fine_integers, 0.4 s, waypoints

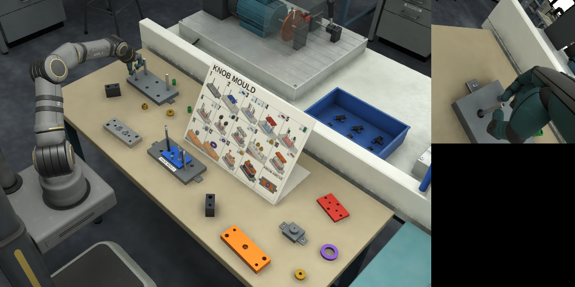R 567 291 59, 0 0 -100, 94 34 0, 7, tips 14 25 90, 15 54 92, 5 36 62. Base. Camera -239 -983 1151, 49 50 -71, 72 -70 0
56667,29067,5860,18056,25699,27,736,1407,2491,9025,1470,5364,9191,544,3611,6243,0,0,0

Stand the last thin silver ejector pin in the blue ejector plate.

56629,29055,5952,18055,25700,21,0,1509,2995,9024,1591,4488,9203,543,3620,6273,68,18,7
